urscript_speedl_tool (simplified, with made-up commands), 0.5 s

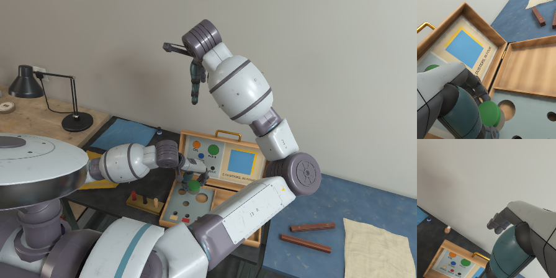R 15 539 861, 0 100 0, 25 0 97, 119, tips 21 -14 152, 30 130 154, 6 130 155. L 16 983 794, 0 100 0, -85 0 -53, 49, tips 21 -21 153, 30 -91 154, 6 -90 154. Base. Camera 1096, 5 67 74, 100 -8 0

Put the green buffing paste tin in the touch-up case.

right: speedl(in_tool([0.000, 0.000, 0.000, 0.00, 0.00, 0.00]), a=5)
right: rq_move(0)
right: set_thumb([0.000, 0.000, 0.000])
right: set_index([0.000, 0.000, 0.000])
right: set_middle([0.000, 0.000, 0.000])
left: speedl(in_tool([0.043, -0.046, 0.064, 0.00, 0.00, 0.00]), a=5)
left: rq_move(184)
left: set_thumb([0.000, -0.006, 0.000])
left: set_index([0.000, 0.006, -0.001])
left: set_middle([0.000, 0.000, 0.000])
set_base([0.000, 0.000, 0.000])
